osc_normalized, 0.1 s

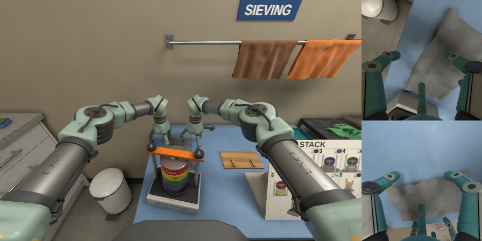R 638 -71 851, 0 0 -100, -73 68 0, 103, tips 0 -58 147, 51 30 147, -52 31 147. L 642 102 850, 0 1 -100, 86 -51 0, 100, tips 0 59 147, 50 -28 147, -50 -29 147. Base. Head 0 36. Camera 116 0 1385, 81 0 -59, 0 -100 0

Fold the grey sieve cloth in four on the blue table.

[-0.002, 0.017, -0.001, 0.000, 0.001, 0.116, -0.30, 0.000, 0.017, 0.000, -0.009, -0.004, 0.000, 0.011, -0.006, 0.000, 0.003, 0.007, 0.002, -0.005, 0.001, -0.015, -0.27, 0.000, 0.000, 0.000, -0.006, 0.003, 0.000, 0.008, 0.006, -0.001, 0.000, 0.000, 0.000, 0.000, 0.000]
